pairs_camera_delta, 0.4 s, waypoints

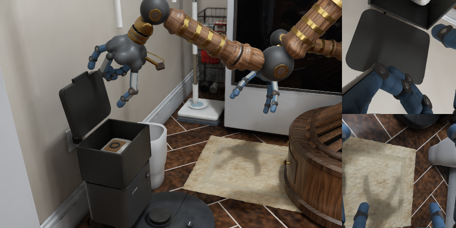R 336 -51 1530, -41 91 1, -59 -27 76, 195, tips 0 -110 179, 109 0 179, 0 109 179, -109 0 179. L -201 -94 1152, -56 68 47, 60 72 -35, 147, tips 0 82 179, -26 0 110, 0 -84 179, 15 0 140. Camera 1013, -4 -90 -44

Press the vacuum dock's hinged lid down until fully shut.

R: position x=+0 y=+0 z=+0 rotation rx=+0.0 ry=+0.0 rz=+0.1 | L: position x=-54 y=+11 z=+29 rotation rx=+0.8 ry=-2.5 rz=+0.8 grip=+1 thumb thumb_x=+0 thumb_y=+0 thumb_z=+0 index index_x=+0 index_y=+0 index_z=+3 ring ring_x=+6 ring_y=+0 ring_z=-9
